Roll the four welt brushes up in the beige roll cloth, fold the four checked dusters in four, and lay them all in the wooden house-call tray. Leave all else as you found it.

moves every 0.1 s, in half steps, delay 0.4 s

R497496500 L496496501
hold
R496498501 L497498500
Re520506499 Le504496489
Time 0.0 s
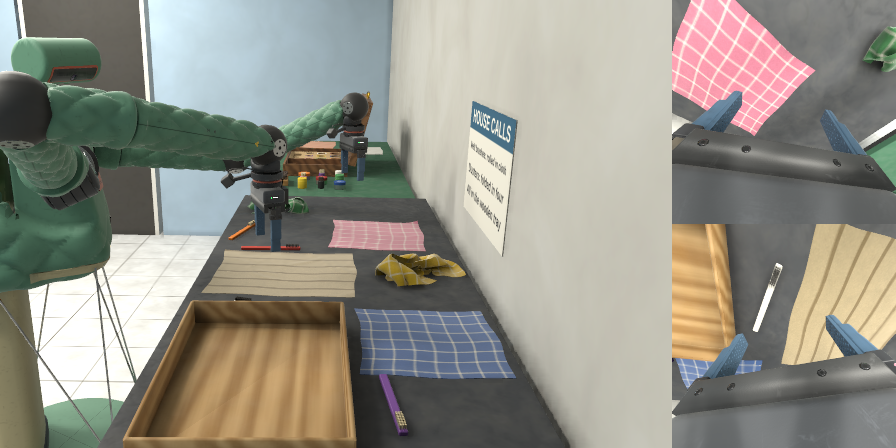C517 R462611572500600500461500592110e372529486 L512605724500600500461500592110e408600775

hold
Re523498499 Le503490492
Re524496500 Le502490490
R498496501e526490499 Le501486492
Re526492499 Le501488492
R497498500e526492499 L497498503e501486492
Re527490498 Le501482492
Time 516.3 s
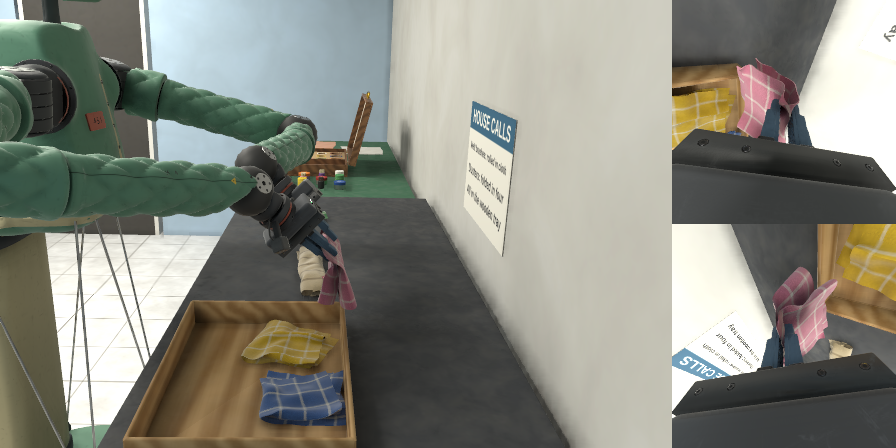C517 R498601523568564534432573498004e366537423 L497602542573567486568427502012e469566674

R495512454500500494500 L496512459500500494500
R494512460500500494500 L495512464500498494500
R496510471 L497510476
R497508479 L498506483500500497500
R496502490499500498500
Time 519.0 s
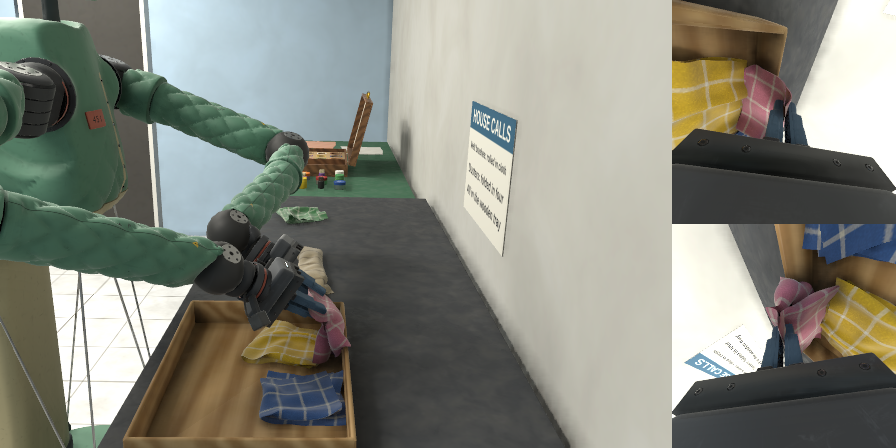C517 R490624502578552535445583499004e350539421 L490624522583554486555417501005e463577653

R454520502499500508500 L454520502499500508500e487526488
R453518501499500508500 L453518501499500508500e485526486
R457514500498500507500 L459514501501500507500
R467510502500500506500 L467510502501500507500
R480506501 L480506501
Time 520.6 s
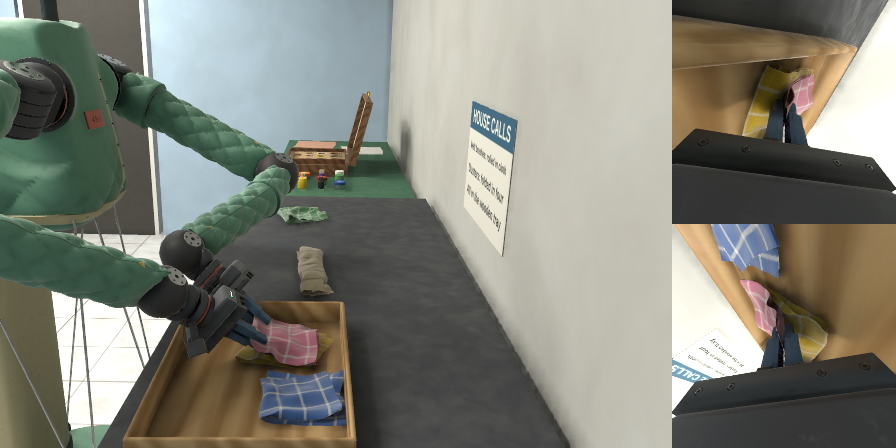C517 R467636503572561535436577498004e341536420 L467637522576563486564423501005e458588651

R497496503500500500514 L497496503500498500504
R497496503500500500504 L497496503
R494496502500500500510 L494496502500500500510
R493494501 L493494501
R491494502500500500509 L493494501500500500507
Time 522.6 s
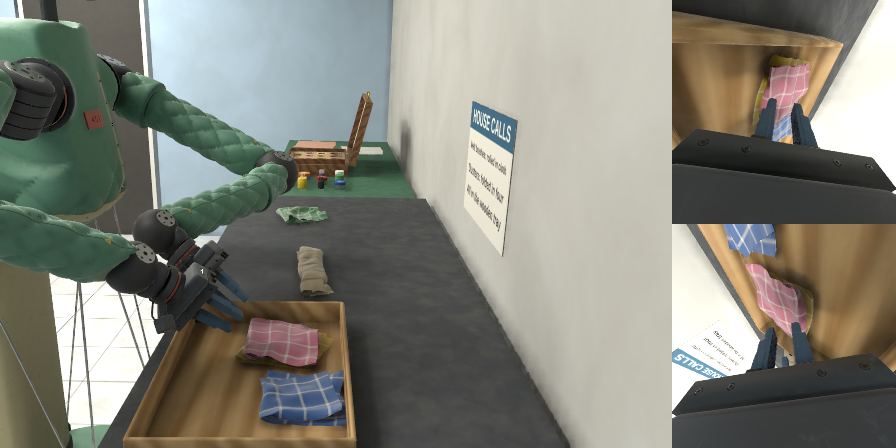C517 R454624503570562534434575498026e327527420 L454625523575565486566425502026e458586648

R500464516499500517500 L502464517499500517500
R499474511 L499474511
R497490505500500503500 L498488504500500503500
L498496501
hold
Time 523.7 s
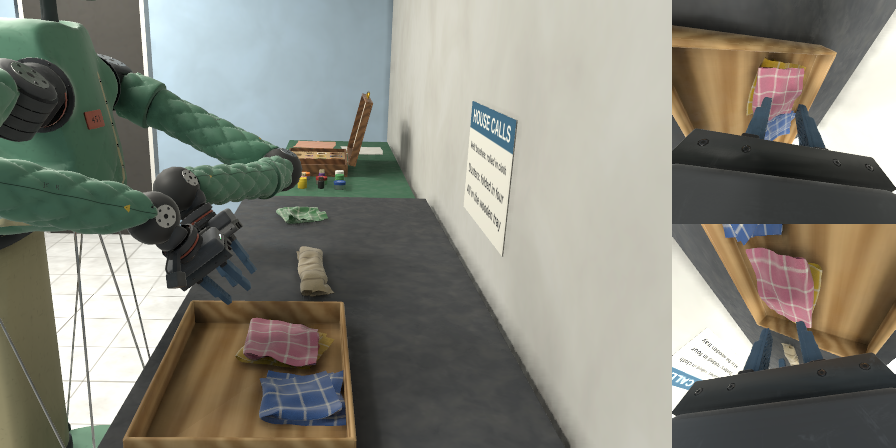C517 R456614507558575533421562498035e330524420 L456615528561577485579438502035e460586656

R500496506498500501505 L498496504500500500505
R503492519500500503500 L501492520500500503500
R507488536500500506503 L506486537500500506500
R512484556498500507500 L513482555498500507500e509496553
R515482569497500508500 L514480565498500510500e510494563
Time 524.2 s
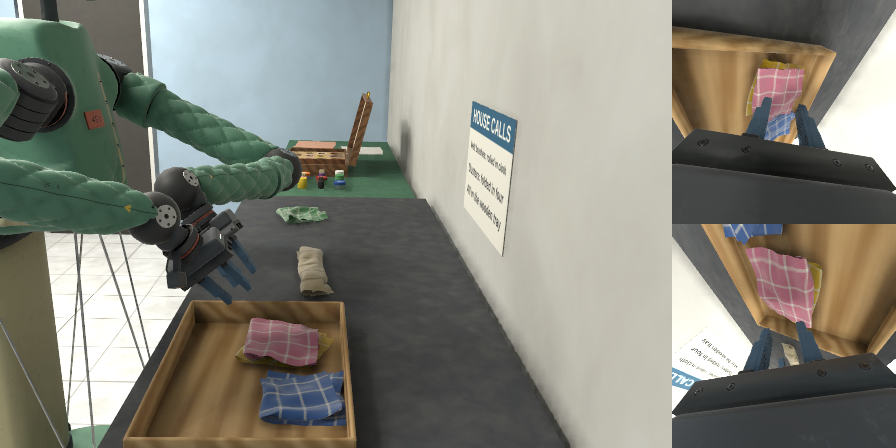C517 R456614508558575533421561498035e331525420 L456615528561577485579438502039e460586656

R517478578498500510500 L517478578498500510500
R517478581499500511503 L516478582499500511500
R518476591498500513500 L518476591498500513500
R519476598498500513504e616562521 L517476596498500513505
R518480601498500513500 L517478599498500513500
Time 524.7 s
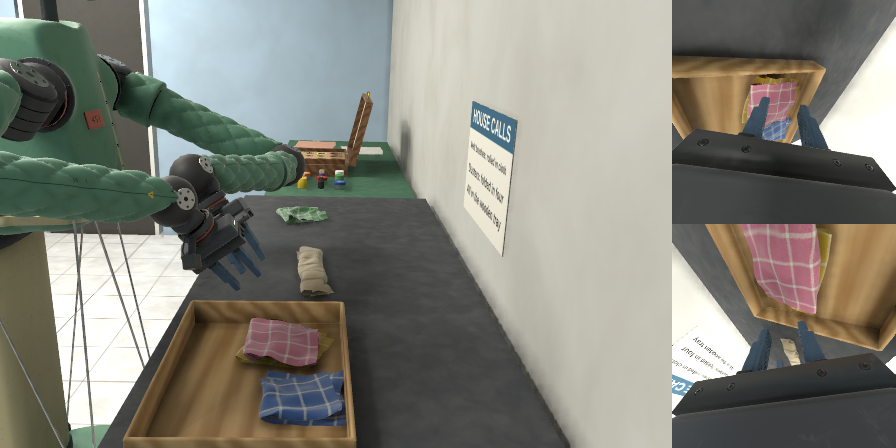C517 R460611521552579532417556497038e343534420 L459611542556581484583444503040e462585671

R518480601498500513500 L517478602499500514500
R515482603498500513500 L515480603499500514500
R515484603498500513503 L513482603498498513500
R512488599498498513500 L507488597498498510500e476492598
R507492597498498510500 L506492595499500511500
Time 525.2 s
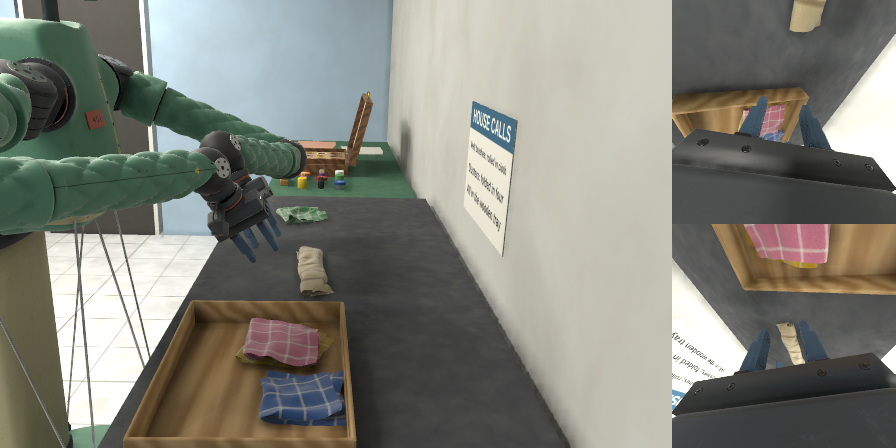C517 R465606546543585530411546496042e372549426 L464606567546587482589454504045e460585698

R506494593499500508500 L503494592501500510504
R503498592499500508500e599532565 L501498592499498508500
R505498597499498508500 L500498595499498508500
R505498597498498510503 L499500596498498510500
R504500600498498510500 L500498598498498510500
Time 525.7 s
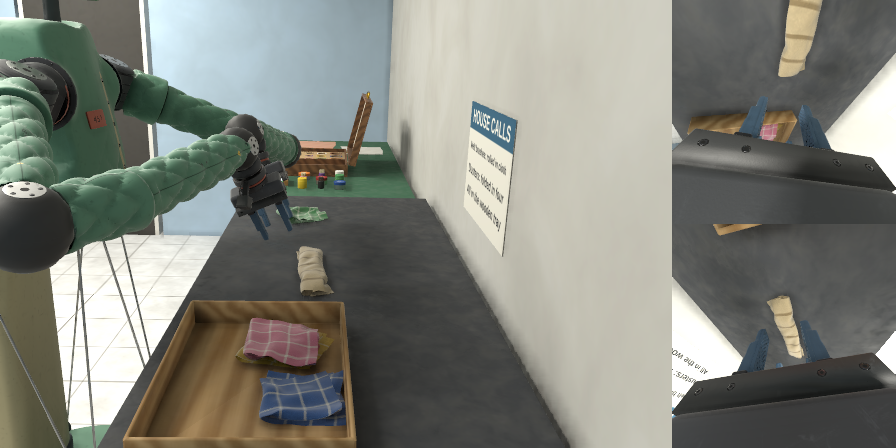C517 R469603571534590529407537495045e402562440 L467603592537591481593464505047e453583724

R503500601499496508504 L499500599499496508500
R504498602499496508500 L500498601499496508500
R503498604499496508500e583518595 L499500602499496508504
R501500605498496507500 L500500603499496508500
R501500605498496507500 L500500603499496508500e429472589
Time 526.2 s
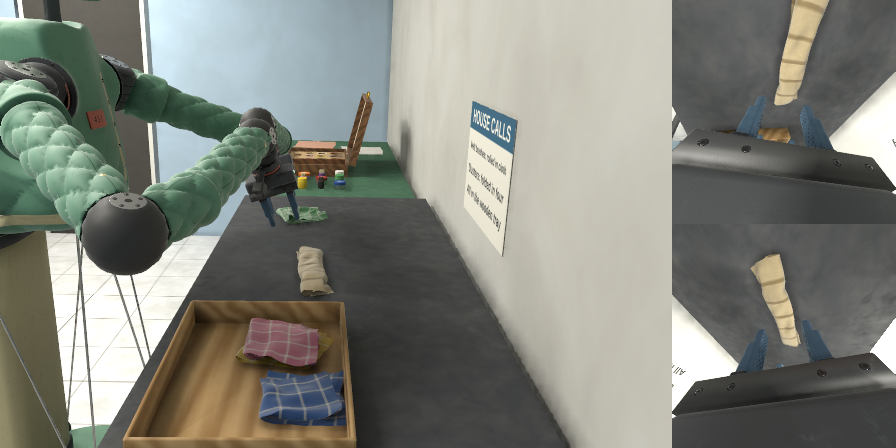C517 R470604597525592529404528493049e426569460 L468604617530593480595471507049e441581750

R501500602498496507505 L499500599499496508500e429468580
R502500599501496507503 L497500598499494508500
R500500598501494507500 L497500598499494508500
R500500598501494507500 L499500596501496507500
R499500594500496506500 L499500591500496506500
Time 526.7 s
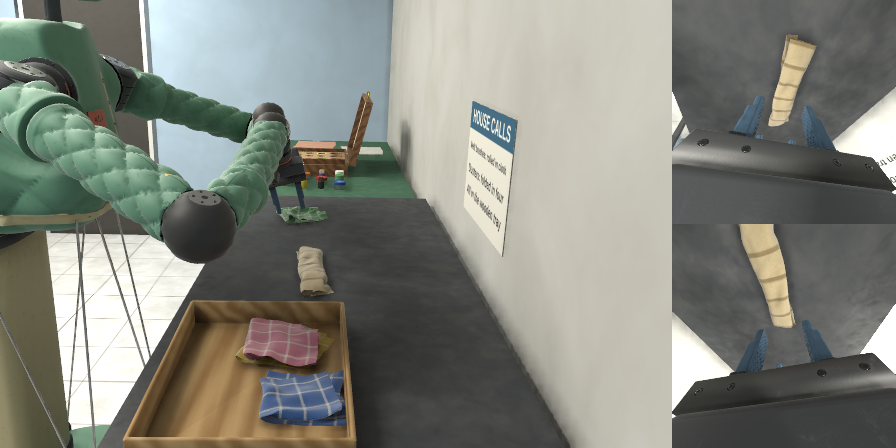C517 R472605624517594528403521489054e446573486 L468604644523595480597478511053e422574774

R499500591500496506500 L498500589500494506504
R499500591500496506500 L498500589501494507500
R498500586500496506503 L497500585501496507500
R497500582501496504500 L499500581500496506500
R497500579501496504500 L497500579501496504500
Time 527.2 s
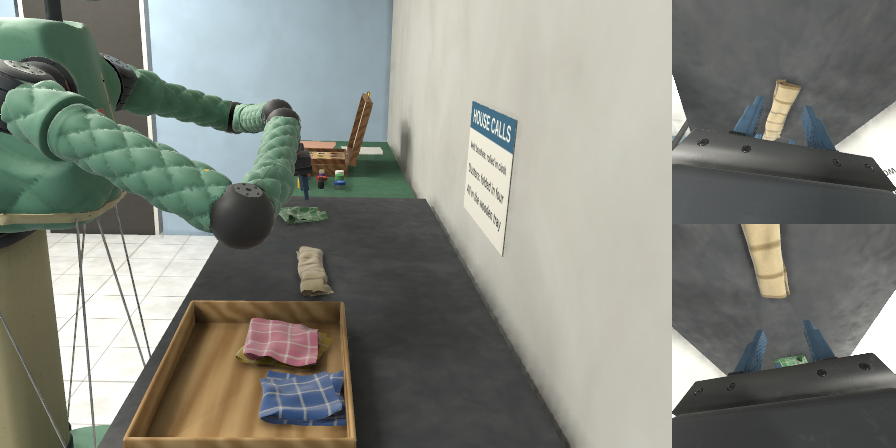C517 R472605650510596528402514484052e457576511 L468605670518596481598485516053e401566791

R497502579501496504500e517502583 L494504579501496504500
R496506581501496504500e514502583 L494506579501496504500
R494510582501496504500 L493510580501496504503
R491514584501496504500 L491512582501496504500
R490518583503496503500 L489518581500496506496
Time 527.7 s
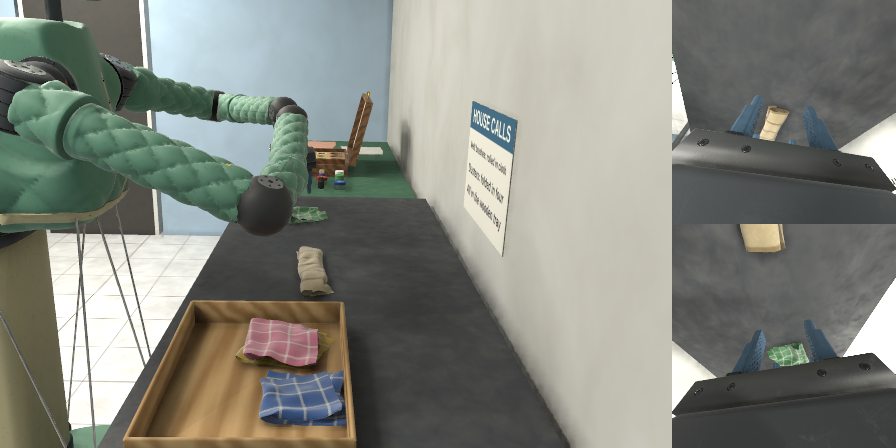C517 R472607672504596528402509481055e463577533 L468606692514597481598490519057e383557802

R490520583503496503500 L489520581501496504500
R490524583501496504500 L487524583501496504500
R487526583501496504500 L487526583501496504500
R487528580501496502500 L485528580501494504500
R488528574501496502500 L485528574
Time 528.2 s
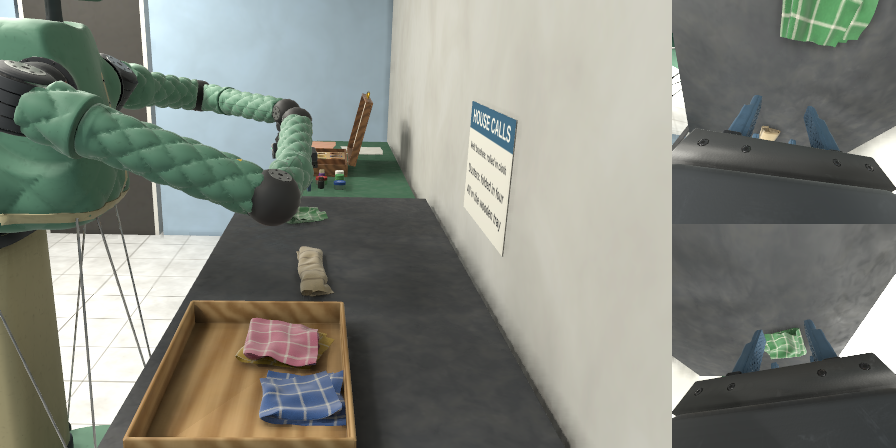C517 R471611695498596529403505477055e464579554 L466611714510598482597494523055e367549808

R488526571503496503500 L484526570500496503500
R488526566503496503500e485506574 L485526566500496503500
R489524560501496502500 L486524560503496503500
R489522555501498502500 L488524553503496503500
R490520546501498502500 L488520545
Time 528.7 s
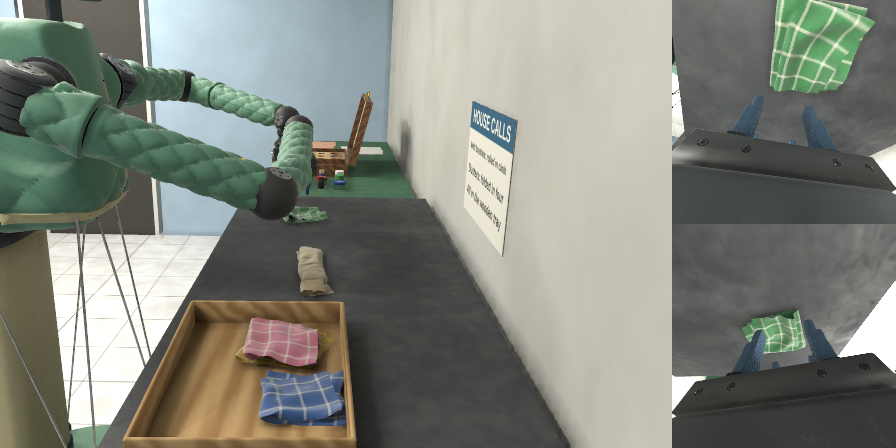C517 R468620716494596529404502473055e461583575 L463619735507598482596498527055e354541811

R492518539 L489516539
R492512528500498500500 L491512529500498500500
R494508518 L493506519
L497502508
R498498501 L498498501501500502500
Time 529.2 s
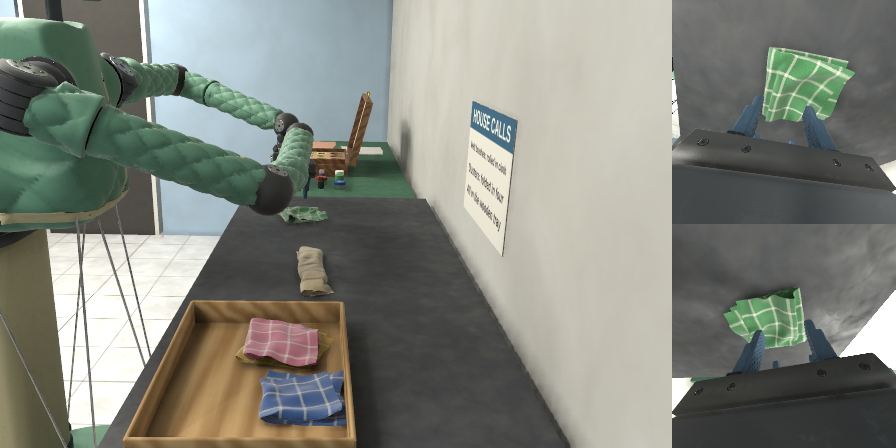C517 R466626731491595529404500470055e458584589 L460626749506598483596499529055e348536812

hold
hold
hold
hold
R496496495 L496496495
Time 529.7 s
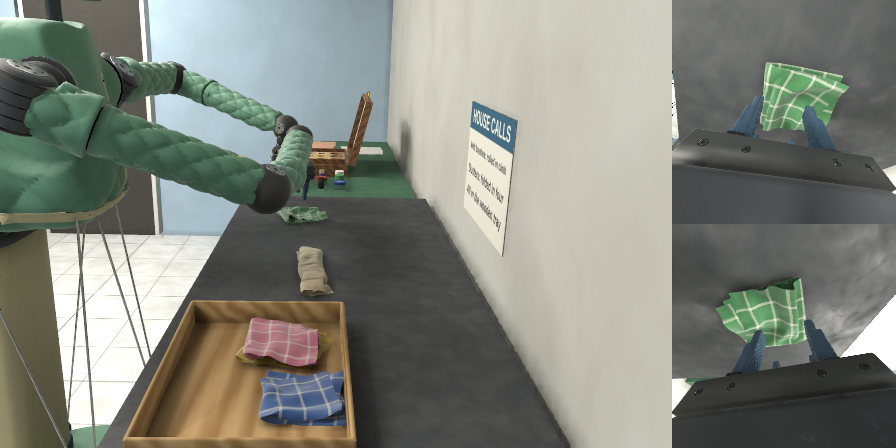C517 R466628733491595529405500470055e457584591 L459627752505599483595500530055e347536812

R496496493
L498496494
hold
R499496498
hold
R499500498 L497500500
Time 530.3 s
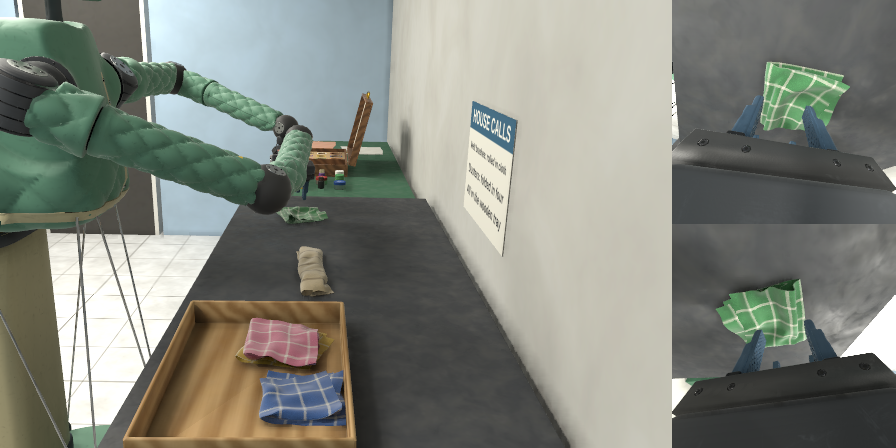C517 R465628733491595529405500470055e457584591 L459627752505599484595500530055e347536812

R494512500 L494514500
R493526501 L494528500500500497500
R491536502502498499500 L494538500
R493538501 L493542501500498497500
R494534500 L494536500
R497528497 L497528500500500500503
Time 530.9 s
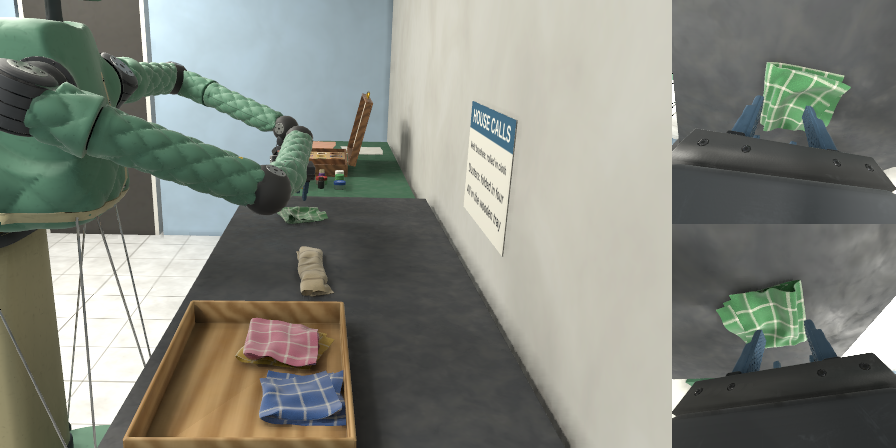C517 R465630733491595529405500470055e456586591 L459630752505599484595500530055e347536812

R499522498 L499522498
R500520497502500499503 L500520497
R499518498 L500520497502500499495
R499518498500500500497 L499518498502500499494
R499512498 L499512498500500500493
